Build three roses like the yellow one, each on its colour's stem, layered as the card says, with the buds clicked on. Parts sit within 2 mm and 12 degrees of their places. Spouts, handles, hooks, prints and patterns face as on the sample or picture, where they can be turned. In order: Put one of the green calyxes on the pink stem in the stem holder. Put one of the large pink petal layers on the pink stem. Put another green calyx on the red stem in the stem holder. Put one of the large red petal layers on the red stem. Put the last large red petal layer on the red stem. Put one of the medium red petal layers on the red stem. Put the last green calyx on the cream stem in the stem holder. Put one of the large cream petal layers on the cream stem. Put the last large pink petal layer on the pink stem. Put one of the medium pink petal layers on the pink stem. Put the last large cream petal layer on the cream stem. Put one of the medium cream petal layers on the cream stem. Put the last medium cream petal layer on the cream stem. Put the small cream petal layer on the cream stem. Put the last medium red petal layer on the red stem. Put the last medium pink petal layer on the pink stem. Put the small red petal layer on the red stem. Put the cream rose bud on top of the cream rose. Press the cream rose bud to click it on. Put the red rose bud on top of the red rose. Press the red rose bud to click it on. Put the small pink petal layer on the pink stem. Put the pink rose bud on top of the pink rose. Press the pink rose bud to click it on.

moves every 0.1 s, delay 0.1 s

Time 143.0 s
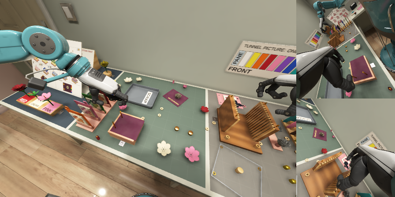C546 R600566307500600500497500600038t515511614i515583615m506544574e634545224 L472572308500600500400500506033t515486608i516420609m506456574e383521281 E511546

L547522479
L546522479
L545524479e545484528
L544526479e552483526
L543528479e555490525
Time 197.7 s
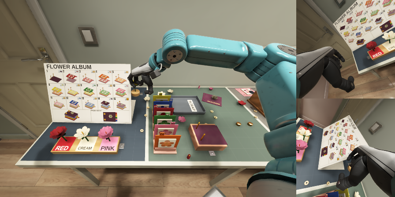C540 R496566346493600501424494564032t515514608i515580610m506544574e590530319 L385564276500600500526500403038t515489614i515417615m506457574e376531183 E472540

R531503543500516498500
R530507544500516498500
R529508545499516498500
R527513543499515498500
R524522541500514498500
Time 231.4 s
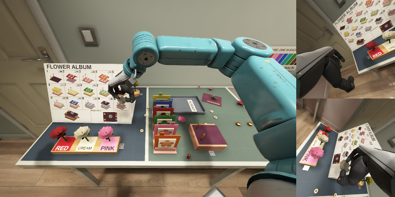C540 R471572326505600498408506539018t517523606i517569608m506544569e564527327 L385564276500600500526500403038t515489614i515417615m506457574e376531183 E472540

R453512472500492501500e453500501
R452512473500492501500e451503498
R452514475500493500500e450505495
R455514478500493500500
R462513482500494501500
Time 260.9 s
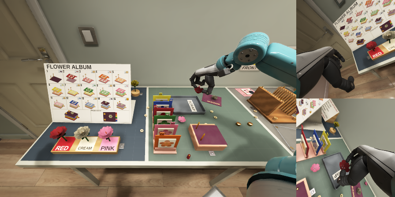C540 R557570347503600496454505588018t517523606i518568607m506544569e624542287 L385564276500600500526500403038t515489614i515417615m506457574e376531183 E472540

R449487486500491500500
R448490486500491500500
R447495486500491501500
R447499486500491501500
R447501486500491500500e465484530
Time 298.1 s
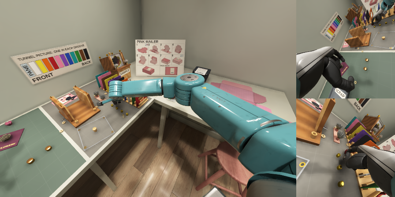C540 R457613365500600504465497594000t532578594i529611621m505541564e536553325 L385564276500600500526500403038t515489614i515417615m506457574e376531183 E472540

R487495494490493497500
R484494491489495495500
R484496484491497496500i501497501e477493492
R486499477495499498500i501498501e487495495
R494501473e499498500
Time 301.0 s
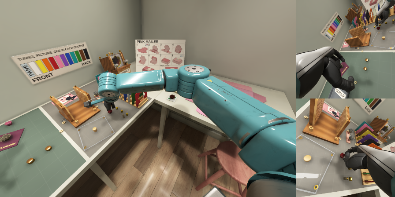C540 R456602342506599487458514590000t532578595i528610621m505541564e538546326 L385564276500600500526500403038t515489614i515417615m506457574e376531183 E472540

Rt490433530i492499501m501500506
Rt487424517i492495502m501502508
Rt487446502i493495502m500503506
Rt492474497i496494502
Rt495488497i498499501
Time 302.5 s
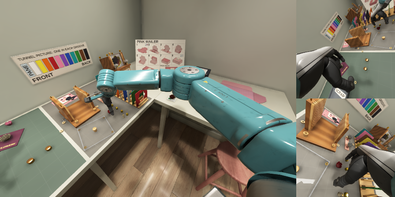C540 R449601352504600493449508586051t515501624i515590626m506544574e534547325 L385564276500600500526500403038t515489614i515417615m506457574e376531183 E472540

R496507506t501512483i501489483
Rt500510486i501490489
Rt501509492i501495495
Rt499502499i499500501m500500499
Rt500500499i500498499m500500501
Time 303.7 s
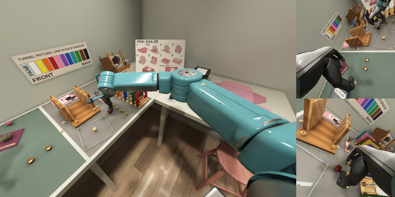C540 R448604354503600495447505584022t516520606i517572608m506544573e532548324 L385564276500600500526500403038t515489614i515417615m506457574e376531183 E472540

R498511500i500501500m500500501
R498517499t501501500i500501500m500500501e496505498
R500518499
R500514500t500501500
R500511500
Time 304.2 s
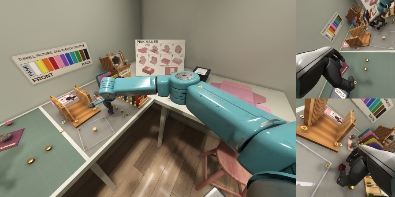C540 R447611354503600495447505584021t517522606i517572608m506544574e531551323 L385564276500600500526500403038t515489614i515417615m506457574e376531183 E472540

R500507500
hold
hold
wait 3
Rt501505500i501495500
hold
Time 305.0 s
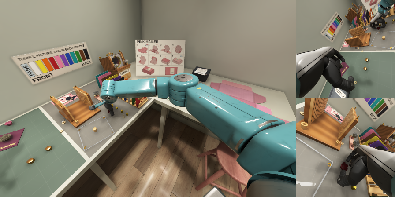C540 R447613354503600495447505584020t516522606i517572608m506544574e531552323 L385564276500600500526500403038t515489614i515417615m506457574e376531183 E472540

hold
Ri500495500
hold
Rt500501500i500496500
Rt500502500
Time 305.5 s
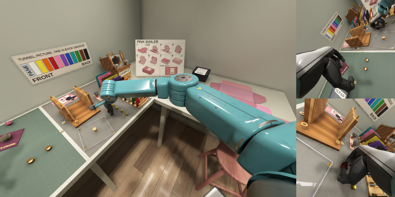C540 R447613354503600495447505584012t517527606i518565608m506544574e531552323 L385564276500600500526500403038t515489614i515417615m506457574e376531183 E472540

Rt500503500
Rt500500499
Rm500500498
R500499500t500500499i500497499m500500497
R500495500t500501500
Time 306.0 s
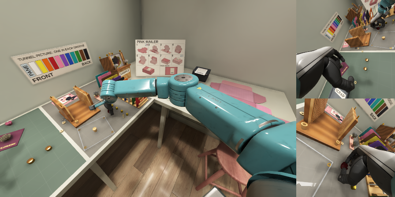C540 R447613354503600495447505584011t517528606i518564608m506544573e531552323 L385564276500600500526500403038t515489614i515417615m506457574e376531183 E472540

R500491500m500500498
R500488500
R500487500
R500486500
R500489500
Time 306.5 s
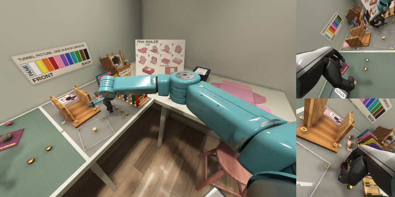C540 R447607354502600495447505584010t517528606i518563608m506544571e531550324 L385564276500600500526500403038t515489614i515417615m506457574e376531183 E472540

R500495500500500499500
hold
hold
hold
R504491500 L508501506500501500500t501494493i501505492
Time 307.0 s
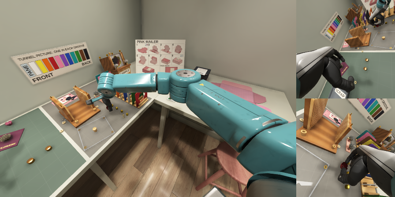C540 R447605354503600495447506584010t517528606i518563608m506544571e531549324 L385564276500600500526500403038t515489614i515417615m506457574e376531183 E472540

R510481499501499500500 L516502514t502489492i502511492
R522472499 L527504523500502500500t502489494i502511494
R533468499500499501500e537481510 L535507529500503500500t501491497i501510498
R540467499500498501500e544480509 L540510533500504500500t501492500i500505500
R543469498500497500500 L540511533500504500500i500505500
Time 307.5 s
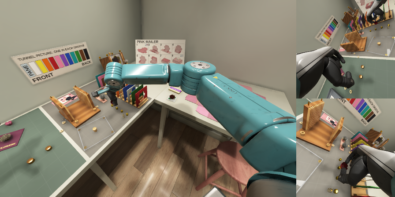C540 R458593354502600497445504584010t517528606i518563608m506544571e541543327 L397567287500600500522500402019t517477607i517430608m506457574e375528193 E472540

R544471498 L539512533500503500500t499504500i500501500e506491545
R545472498500498500500 L539513532501503500500t499503499i500503499m500500497e509491544
R546473498500497500500 L539515532501503500500t500500499i500502500m500500501e511494543
R547476497500497500500 L538515532500503500500t501497500m500500501
R547478498500498500500 L538516532500503500500t501496500
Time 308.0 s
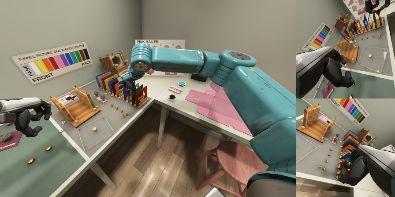C540 R481578352502600498441503581010t517528606i518563608m506544571e566536328 L418574304500600500516500401015t517476606i517434607m506457573e379524217 E472540

R549481498500498500500 L538517531501503500500t500499500i500502500m500500499
R550482498500497500500 L538518531501504500500t500499499i500502499m500500497e521504540
R550484498500497500500 L537518531501504500500t500501500i500501500m500499500
R550485498501498500500 L537519531500503500500t500499500i500499500m500500501
R549487498501498500500 L537520531500503500500
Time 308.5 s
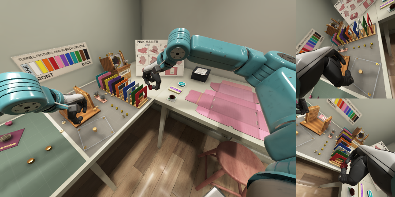C540 R507568351501600499438501578010t517528606i518563608m506544571e591535320 L438583321500600500510500401013t517474606i518435607m506456573e390526240 E472540

R544490498500498500500 L536521531501503500500e530513534
R536493498500498500500 L536522530501503500500e532512531
R526497499 L536523530501503500500e535513529
R518498500500499500500 L534522529501503500500
R510500500 L529522524500503500500
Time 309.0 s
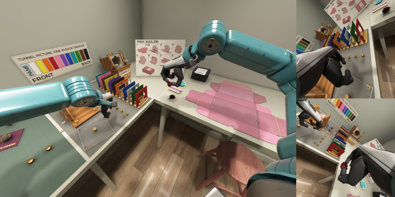C540 R527564350500600500435500576010t517528606i518563608m506544571e608536308 L458595337500600500505500400012t517472606i517434608m506457574e407533258 E472540

L522521519
L515518513501501500500
L509514508
L504507504
hold
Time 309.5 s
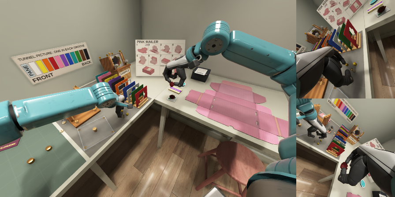C540 R528564350500600500435500576010t517528606i518563608m506544571e609537306 L467604345500600500502500400012t517472606i517434608m506457574e420541266 E472540

hold
hold
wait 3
L499508500500501499500
L499516500
L499518500
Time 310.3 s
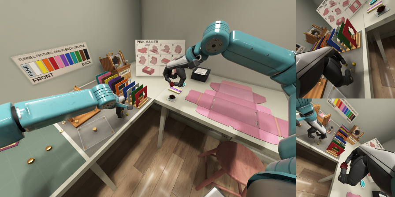C540 R528564350500600500435500576010t517528606i518563608m506544571e609537306 L467606345500600500501500400012t517472606i517434608m506457574e420542266 E472540

L501516500
L500513500
L500509500
hold
L500501500
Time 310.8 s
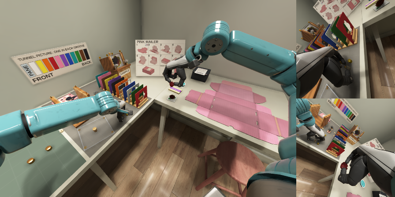C540 R528564350500600500435500576010t517528606i518563608m506544571e609537306 L467613345501600500501500400012t517472606i517434608m506457574e421547266 E472540

L500500500
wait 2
Lt501495500i501505500
hold
Li500505500
Lt500498500i500505500
Lt500499500i500505500
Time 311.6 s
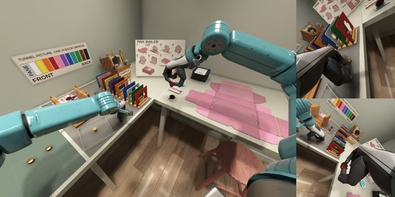C540 R528564350500600500435500576010t517528606i518563608m506544571e609537306 L467613345500600500501500400005t518468606i518439608m506457574e421547266 E472540

Lt500499500
Lt500497500
Lt500499500i500501500
Lt500499499i500502499m500500499
Lt500498498i501504498m500500497
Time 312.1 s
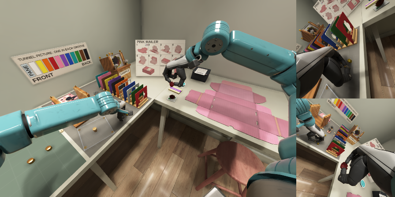C540 R528564350500600500435500576010t517528606i518563608m506544571e609537306 L467613345500600500501500400001t518466607i518442608m506457574e421547266 E472540

L500499500
L500495500t501497499i501504498m500500497e501493501
L500491500m500500497
L500488500m500500497
L500487500t500497499m500500497
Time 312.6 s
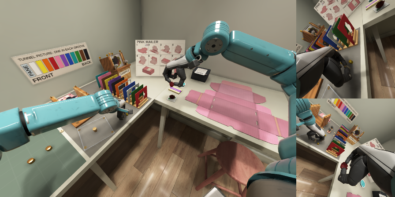C540 R528564350500600500435500576010t517528606i518563608m506544571e609537306 L467611345500600500501500400001t518466606i519444608m506457569e421545266 E472540

L500486500m500500497
L500490500
L500495500
Lm500499498
hold
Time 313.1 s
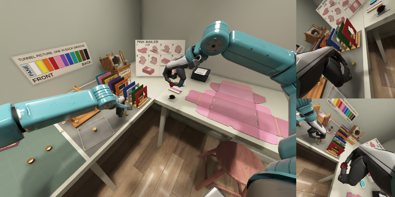C540 R528564350500600500435500576010t517528606i518563608m506544571e609537306 L467606345500600500501500400001t518466606i519444608m506456565e420542266 E472540

hold
L497491497
L492482493500499500500
L481476485500498500500
L471474476499497500500e467480481
L465475471499497500500e463478475
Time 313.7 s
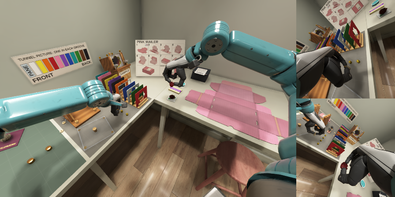C540 R528564350500600500435500576010t517528606i518563608m506544571e609537306 L461598340500600500503500400001t518466606i519444608m506456565e415538263 E472540

L464478469499497500500e463481471
L463480468500497500500e465486469
L462481468500497500500e466486465
L462481468499497500500
L462482467499497500500
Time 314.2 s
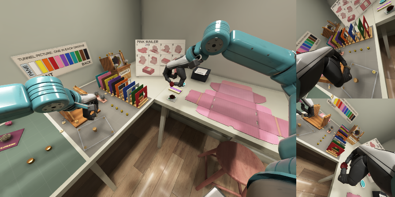C540 R528564350500600500435500576010t517528606i518563608m506544571e609537306 L442586324500600501509501400001t518466606i519444608m506456565e396529248 E472540

L462484468499497500500
L461484468499497500500
L461485467499497500500e479496456
L461486467499497500500e482497455
L461488467499496500500e485500455
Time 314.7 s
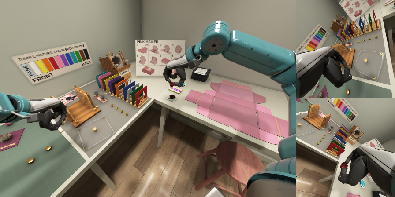C540 R528564350500600500435500576010t517528606i518563608m506544571e609537306 L420577305501600500515500401001t518466606i519444608m506456565e380526221 E472540

R500500500 L461489467499496500500e488502455
L461489467500497500500e491503454
L461490467500497501500
L461490467500497501500
L462492467499497500500
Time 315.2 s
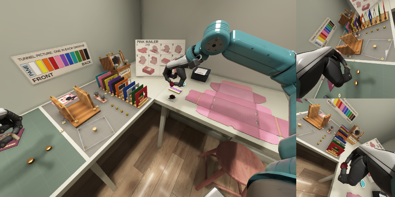C540 R528564350500600500435500576010t517528606i518563608m506544571e609537306 L401572289500600501520501402001t518466606i519444608m506456565e376527200 E472540

L466494471499497500500
L472496477499497500500
L479498484
L486499489500499500500
L493500494
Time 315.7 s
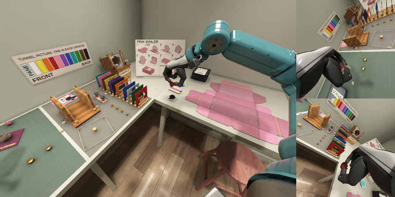C540 R528564350500600500435500576010t517528606i518563608m506544571e609537306 L386569276500600500524500403001t518466606i519444608m506456565e376533183 E472540

hold
hold
hold
B500502501
B499506502
B497512505
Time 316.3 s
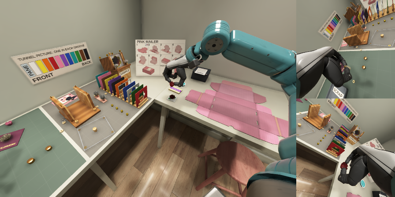C540 R528564350500600500435500576010t517528606i518563608m506544571e609536306 L385569275500600500525500403001t518466606i519444608m506456565e376533181 E472540

B494518507
B493524510
L499500499 B491530512
B490535514
B488540516
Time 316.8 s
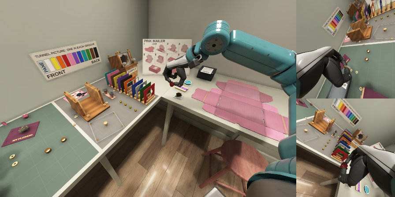C540 R528564350500600500435500576010t517528606i518563608m506544571e609536306 L385569275500600500525500403001t518466606i519444608m506456565e376533181 E472540

B487545518
B486550520
B484554522
B483557523
B482560524
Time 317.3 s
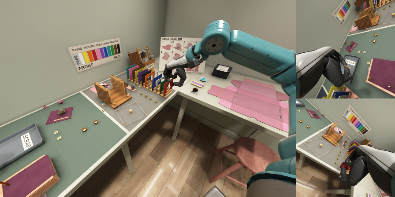C540 R528564350500600500435500576010t517528606i518563608m506544571e609536306 L385569275500600500525500403001t518466606i519444608m506456565e376533181 E472540

B481562526
B480564527
B480566527
B480568527
B480568527
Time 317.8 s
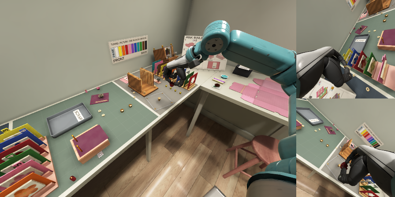C540 R528564350500600500435500576010t517528606i518563608m506544571e609536306 L385569275500600500525500403001t518466606i519444608m506456565e376534181 E472540

B480568528
B480567528
B480566527
B480564526
B481562525
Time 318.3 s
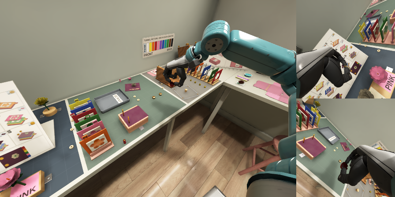C540 R528564350500600500435500576010t517528606i518563608m506544571e606536305 L385569275500600500525500403001t518466606i519444608m506456565e374534177 E472540

B482559524
B484556522
B485552521
B486548520
L501500500t501497499 B487543518
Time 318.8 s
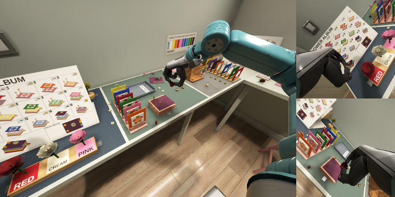C540 R528564350500600500435500576010t517528606i518563608m506544571e610536306 L385569275500600500525500403001t518466606i519444608m506456565e376534181 E472540

B489538515
B490533513
B492528511
B494523509
B496517507
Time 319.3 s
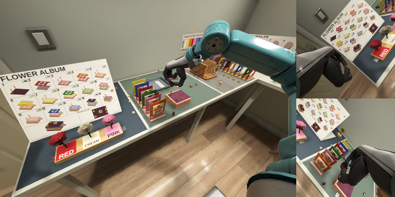C540 R528564350500600500435500576010t517528606i518563608m506544571e608537306 L385569275500600500525500403001t518466606i519444608m506456565e375534180 E472540

B497510505
hold
hold
hold
hold
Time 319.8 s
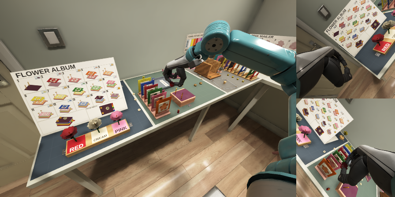C540 R528564350500600500435500576010t517528606i518563608m506544571e609536306 L385569275500600500525500403001t518466606i519444608m506456565e376534181 E472540

hold
hold
hold
L508499506500502500500
L518499513500504500500
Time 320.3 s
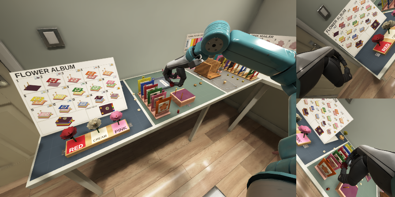C540 R528564350500600500435500576010t517528606i518563608m506544571e609536306 L385569275500600500524500403001t518466606i519444608m506456565e376534181 E472540

L531499523500508500500
L541500530500510500500
L545503533500511500500
L545506533500511500500e502488543
L545507533501511500500e506488545
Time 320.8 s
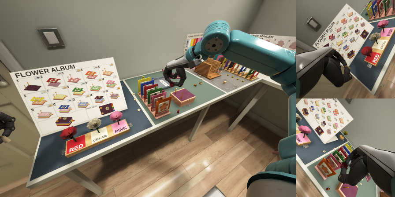C540 R528564350500600500435500576010t517528606i518563608m506544571e609536306 L404570289500600500509500400001t518466606i519444608m506456565e375529197 E472540

L545508532501511500500
L544511532500511500500
L544513532500511500500
L544516532500510499500e516502545
L542517531501510499500e518504542
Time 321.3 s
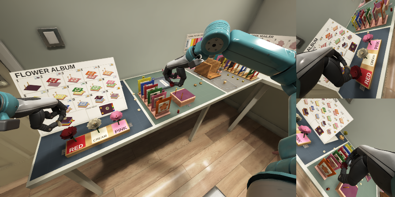C540 R528564350500600500435500576010t517528606i518563608m506544571e609536306 L428576306500600499488499401001t518466606i519444608m506456565e380526221 E472540

L536517526501509500500e518504536
L528516520501507500500
L519514514501505500500
L513511509
L507506505500501500500
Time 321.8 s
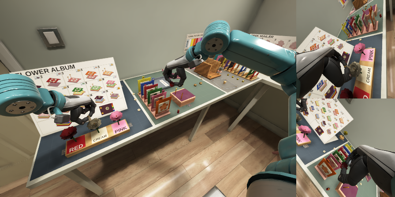C540 R528564350500600500435500576010t517528606i518563608m506544571e609536306 L443584318500600500476500403001t518466606i519444608m506456565e389529239 E472540

hold
hold
hold
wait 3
L499505499501500499500
L498510499502500499500
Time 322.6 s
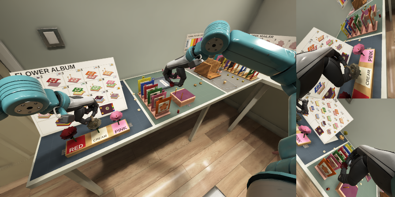C540 R528564350500600500435500576010t517528606i518563608m506544571e609536306 L444585318500600500475500403001t518466606i519444608m506456565e390529241 E472540

L498511499503500499500
L499508499503500499500
L500506500
L500505501
L500505502
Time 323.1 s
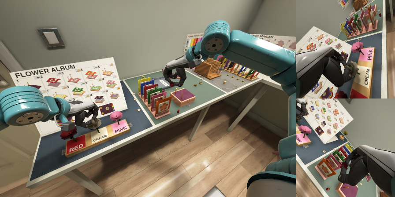C540 R528564350500600500435500576010t517528606i518563608m506544571e609536306 L444589318501600504475504403001t518466606i519444608m506456565e388533239 E472540

L500504500
L500503500
hold
hold
hold
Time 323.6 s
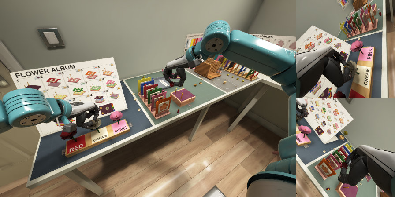C540 R528564350500600500435500576010t517528606i518563608m506544571e609537306 L444591319501600504475504403001t518466606i519444608m506456565e388534240 E472540

hold
Lt501498499i500502499
Lt500501500i500501500
Li500499500
Lt500502500i500498500
Lt500503501i500497500
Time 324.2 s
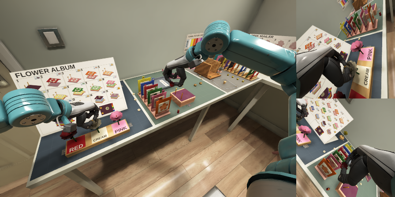C540 R528564350500600500435500576010t517528606i518563608m506544571e609536306 L444591319501600504475504403003t518467606i519442608m506456565e388534240 E472540

Lt500503500i500497500
Lt499505501i499493500m500501504
Lt499505500i499493500m500500506
Lt499503500i499496500m500500506
Lm500500506
